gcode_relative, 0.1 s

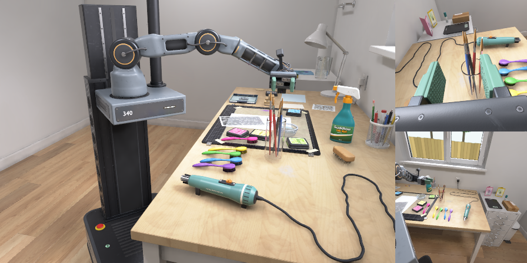R 465 438 244, 73 -68 -8, -68 -73 0, 51. Camera 1214 -337 453, -82 46 -35, 49 87 0

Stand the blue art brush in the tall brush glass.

M2
